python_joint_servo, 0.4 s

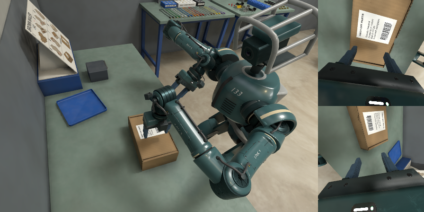R joints 115 29 -84 138 78 -92 10, 353 -48 170, 63 12 -76, 75 13 65, 60. L joints 95 35 -75 98 97 -102 -15, 461 126 135, 4 -7 -100, -99 -17 -3, 78. Torso joints 247. Base. Camera 577 539 717, -19 -68 -71, -98 18 9
right.servo_j([2.013, 0.508, -1.471, 2.414, 1.369, -1.600, 0.178])
right.gripper.move(0.060)
left.servo_j([1.663, 0.611, -1.309, 1.718, 1.685, -1.789, -0.269])
left.gripper.move(0.078)
torso.move(0.247)
base.move(0.000, 0.000, 0.000)

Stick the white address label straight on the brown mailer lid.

right.servo_j([2.012, 0.507, -1.473, 2.415, 1.368, -1.600, 0.180])
left.servo_j([1.771, 0.850, -1.346, 1.775, 1.790, -1.828, -0.424])
